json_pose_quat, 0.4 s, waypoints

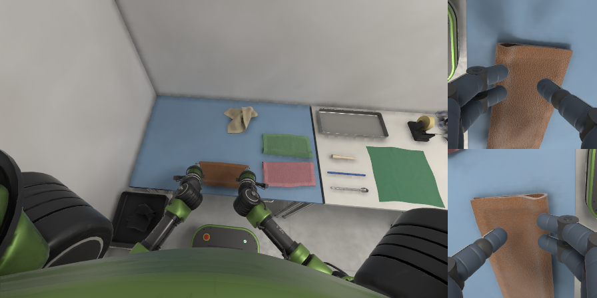R 376 -62 886, 31 0 -95, -95 6 -31, 28, tips 0 -23 145, 12 22 147, -12 22 147. L 376 151 888, 31 1 -95, 95 9 31, 28, tips 0 23 146, 12 -22 147, -12 -22 147. Base. Head 6 63. Camera 93 6 1753, 45 5 -89, 10 -99 0
{"right": {"position": [0.376, -0.062, 0.886], "rotation": [0.111, -0.677, 0.719, -0.108], "gripper": 0.028, "thumb": [0.000, -0.023, 0.145], "index": [0.012, 0.022, 0.147], "middle": [-0.012, 0.022, 0.147]}, "left": {"position": [0.376, 0.151, 0.888], "rotation": [0.113, 0.665, 0.730, 0.109], "gripper": 0.028, "thumb": [0.000, 0.023, 0.146], "index": [0.012, -0.022, 0.147], "middle": [-0.012, -0.022, 0.147]}, "base": [0.000, 0.000, 0.000], "head": [0.101, 1.100]}

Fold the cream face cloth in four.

{"right": {"position": [0.488, -0.079, 0.937], "rotation": [0.030, -0.684, 0.728, -0.028], "thumb": [0.000, -0.024, 0.145]}, "left": {"position": [0.488, 0.158, 0.937], "rotation": [0.027, 0.656, 0.753, 0.029], "middle": [-0.012, -0.021, 0.147]}, "head": [0.103, 1.100]}
